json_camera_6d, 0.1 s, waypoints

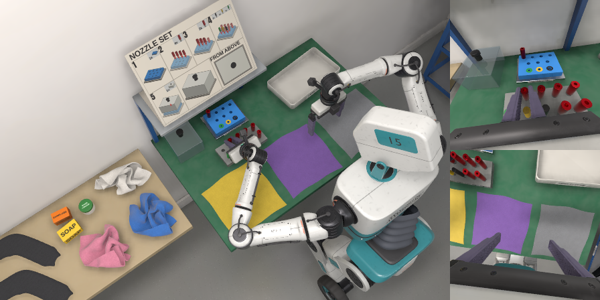R 390 -108 1815, 9 46 88, 81 -55 20, 128. L 20 -38 1948, -38 -23 89, 81 -56 20, 18. Base. Camera 1763, -9 -46 -88
{"right": {"position": [0.390, -0.108, 1.815], "rotation": [-0.582, -0.694, 0.423, 0.808, -0.553, 0.204], "gripper": 0.128}, "left": {"position": [0.020, -0.038, 1.948], "rotation": [-0.450, -0.797, -0.403, 0.806, -0.556, 0.201], "gripper": 0.018}, "base": [0.000, 0.000, 0.000]}

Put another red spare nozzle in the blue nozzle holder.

{"right": {"position": [0.390, -0.108, 1.815], "rotation": [-0.582, -0.694, 0.423, 0.808, -0.553, 0.204], "gripper": 0.128}, "left": {"position": [0.020, -0.040, 1.943], "rotation": [-0.445, -0.801, -0.400, 0.808, -0.552, 0.206], "gripper": 0.011}, "base": [0.000, 0.000, 0.000]}
